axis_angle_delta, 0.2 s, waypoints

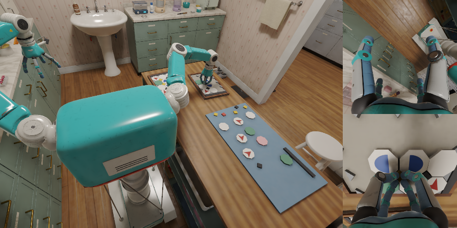R 368 -681 34, 0 0 -100, -64 77 0, 9, tips 0 -11 122, 11 0 123, 0 11 122, -13 0 123. L 499 282 273, 0 0 -100, 0 -100 0, 126, tips 0 73 123, 73 0 123, 0 -73 123, -73 0 123. Base. Camera -433 13 768, 60 -32 -74, -41 -91 6

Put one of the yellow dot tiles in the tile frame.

right position: 0.1 0.0 1.2; gripper: 2.1; thumb: 0.0 -0.8 0.1; index: 0.8 0.0 0.0; middle: 0.0 0.8 0.1; ring: -0.6 0.0 0.0
left position: 0.0 0.0 0.0
base: 0.0 0.0 0.0
